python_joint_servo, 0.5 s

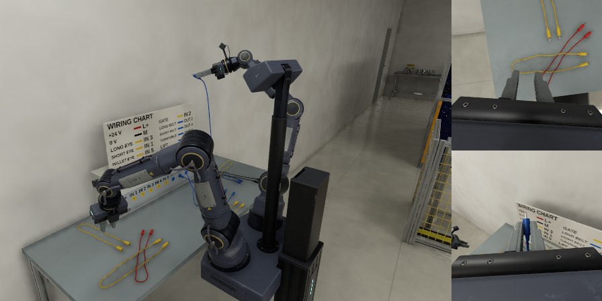R joints 3 -1 23 56 9 65 -26, 466 -167 723, 75 57 -33, 60 -80 0, 11. L joints 11 1 -18 107 -3 46 -44, 408 407 253, 37 -7 -93, -21 -98 0, 26. Torso joints 531. Base. Camera -421 873 890, 53 -76 -37, -81 -58 2
right.servo_j([0.053, -0.012, 0.406, 0.976, 0.151, 1.143, -0.460])
right.gripper.move(0.011)
left.servo_j([0.200, 0.017, -0.312, 1.860, -0.044, 0.808, -0.764])
left.gripper.move(0.026)
torso.move(0.531)
base.move(0.000, 0.000, 0.000)

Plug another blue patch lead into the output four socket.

right.servo_j([-0.278, 0.252, 0.486, 0.948, -0.465, 0.847, 0.013])
right.gripper.move(0.000)
left.servo_j([0.201, 0.017, -0.312, 1.859, -0.043, 0.808, -0.765])
